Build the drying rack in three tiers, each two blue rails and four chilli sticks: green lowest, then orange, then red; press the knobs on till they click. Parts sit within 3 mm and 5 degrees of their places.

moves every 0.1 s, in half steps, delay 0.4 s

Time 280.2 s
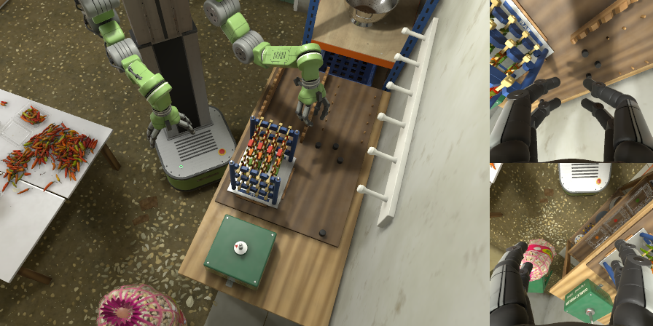C563 R432779421500600500593500538126t518426647i518574647m482574647r482426647e393744481 L560784441518594472584500554033t518525646i518476646m482476646r482524646e502762506

L510598496498462496500
L500572498498476496500
L496542498498488498500
L496516500
L496502500
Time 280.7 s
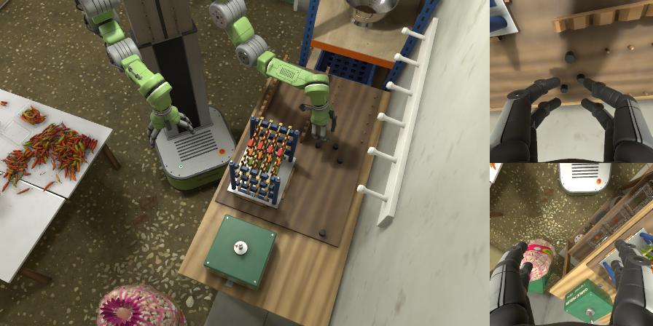C563 R432779421500600500593500538126t518426647i518574647m482574647r482426647e393744481 L578815442529594484548500588033t518525646i518475646m482476646r482524646e504766505

hold
hold
hold
hold
L498496500
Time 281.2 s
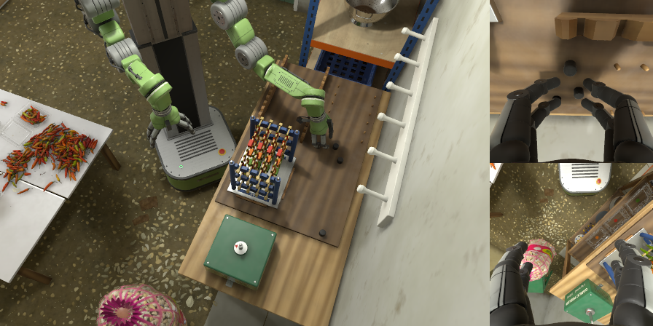C563 R432779421500600500593500538126t518426647i518574647m482574647r482426647e393744481 L578826442532594487537500593033t518525646i518475646m482476646r482524646e504767505

hold
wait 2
L496516500
L496534500
L496538500
L498532500
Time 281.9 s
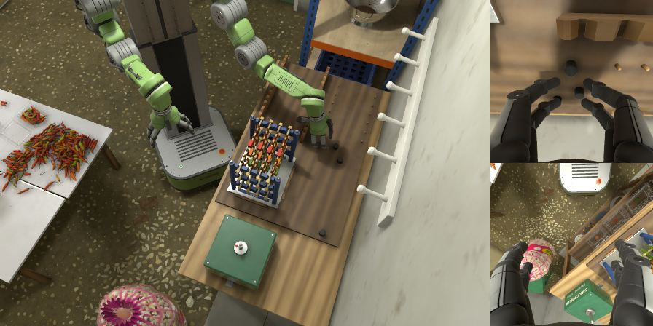C563 R432779421500600500593500538126t518426647i518574647m482574647r482426647e393744481 L578826441532594487538500593033t518525646i518475646m482476646r482524646e503767504

L498520502
L498504502
hold
hold
Lt500498500i500502500m500502500r500498500
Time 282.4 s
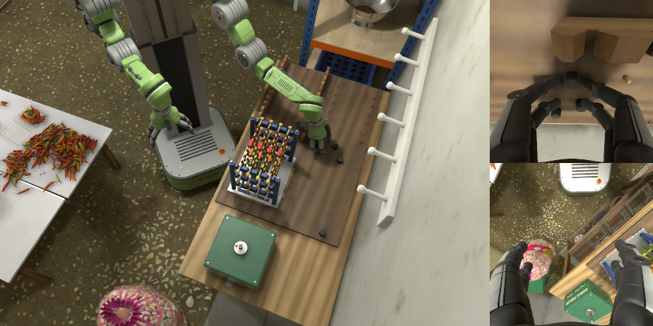C563 R432779421500600500593500538126t518426647i518574647m482574647r482426647e393744481 L578834441532594487538500593033t518525646i518475646m482476646r482524646e504767504

Lt500492500i500508500m500507500r500492500
Lt500499500i500502500m500501500r500498500
Lt500496499i500507498m500507499r500493498
Lt500493498i500511497m500510497r500490497
hold
L498494502
